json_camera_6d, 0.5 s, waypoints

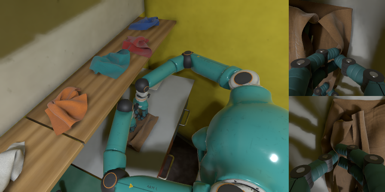R -29 119 1002, -8 73 68, 85 41 -34, 0, tips 0 -4 147, 12 6 148, -12 6 147. L -86 172 931, -2 53 85, -89 -39 22, 0, tips 0 5 146, 12 -4 147, -12 -4 148. Base. Camera 1659, -7 -70 -71
{"right": {"position": [-0.029, 0.119, 1.002], "rotation": [0.525, -0.549, 0.651, 0.847, 0.407, -0.341], "gripper": 0.000, "thumb": [0.000, -0.004, 0.147], "index": [0.012, 0.006, 0.148], "middle": [-0.012, 0.006, 0.147]}, "left": {"position": [-0.086, 0.172, 0.931], "rotation": [-0.446, 0.753, -0.484, -0.895, -0.388, 0.221], "gripper": 0.000, "thumb": [0.000, 0.005, 0.146], "index": [0.012, -0.004, 0.147], "middle": [-0.012, -0.004, 0.148]}, "base": [0.000, 0.000, 0.000]}

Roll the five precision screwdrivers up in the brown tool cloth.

{"right": {"position": [-0.036, 0.102, 0.989], "rotation": [0.449, -0.572, 0.687, 0.870, 0.456, -0.188], "gripper": 0.000, "thumb": [0.000, 0.006, 0.142], "index": [0.012, -0.003, 0.144], "middle": [-0.012, -0.001, 0.144]}, "left": {"position": [-0.084, 0.163, 0.920], "rotation": [-0.489, 0.736, -0.469, -0.863, -0.488, 0.133], "gripper": 0.000, "thumb": [0.000, -0.004, 0.142], "index": [0.012, 0.003, 0.144], "middle": [-0.012, 0.004, 0.144]}, "base": [0.000, 0.000, 0.000]}
